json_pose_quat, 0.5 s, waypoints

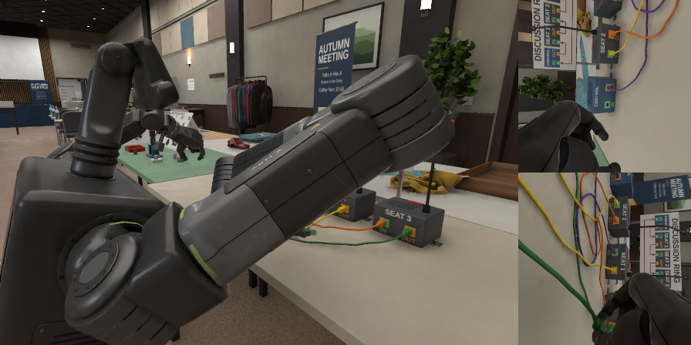R 479 -88 80, 53 -47 -70, 72 70 7, 4, tips 13 31 124, 16 56 126, 7 44 64, -10 41 57, -21 40 52. L 469 441 162, 30 59 -75, -89 45 0, 19, tips 15 -23 124, 16 -70 125, 6 -43 74, -10 -40 66, -21 -39 60. Base. Camera 33 -520 365, 59 77 -24, 80 -61 0
{"right": {"position": [0.479, -0.088, 0.080], "rotation": [0.365, 0.371, 0.845, -0.120], "gripper": 0.004, "thumb": [0.013, 0.031, 0.124], "index": [0.016, 0.056, 0.126], "middle": [0.007, 0.044, 0.064], "ring": [-0.010, 0.041, 0.057], "little": [-0.021, 0.040, 0.052]}, "left": {"position": [0.469, 0.441, 0.162], "rotation": [0.301, -0.490, 0.796, 0.188], "gripper": 0.019, "thumb": [0.015, -0.023, 0.124], "index": [0.016, -0.070, 0.125], "middle": [0.006, -0.043, 0.074], "ring": [-0.010, -0.040, 0.066], "little": [-0.021, -0.039, 0.060]}, "base": [0.000, 0.000, 0.000]}

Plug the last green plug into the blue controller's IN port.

{"right": {"position": [0.479, -0.089, 0.080], "rotation": [0.366, 0.371, 0.845, -0.119], "gripper": 0.000, "thumb": [0.016, 0.044, 0.121], "index": [0.018, 0.045, 0.122], "middle": [0.007, 0.045, 0.062], "ring": [-0.010, 0.043, 0.056], "little": [-0.021, 0.041, 0.052]}, "left": {"position": [0.469, 0.440, 0.163], "thumb": [0.014, -0.023, 0.124], "index": [0.015, -0.070, 0.125]}, "base": [0.004, 0.048, -0.001]}
